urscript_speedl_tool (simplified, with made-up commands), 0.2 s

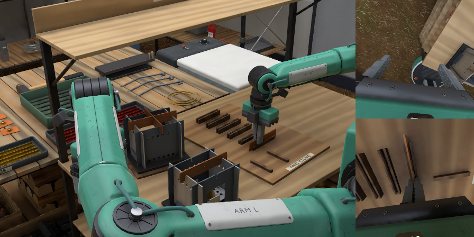R 241 782 1316, -1 100 -1, 67 0 -74, 2. L -173 594 824, 0 100 0, 58 0 81, 110. Base. Camera 820, -1 47 88, 100 2 0

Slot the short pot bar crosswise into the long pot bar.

right: speedl(in_tool([-0.002, 0.001, -0.007, 0.00, 0.00, 0.00]), a=5)
right: rq_move(254)
left: speedl(in_tool([0.000, 0.000, 0.000, 0.00, 0.00, 0.00]), a=5)
left: rq_move(0)
set_base([0.000, 0.000, 0.00])
